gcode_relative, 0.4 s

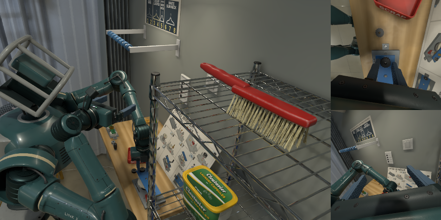R 325 -84 500, 63 77 -7, 77 -63 0, 110. L 426 46 79, 0 -2 -100, 100 2 0, 31. Base. Camera 332 -787 850, 19 86 -47, 98 -19 5

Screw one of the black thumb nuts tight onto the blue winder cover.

T2 G91 G1 X0.0 Y0.0 Z0.0 A0.0 B0.0 C0.0 S0.5
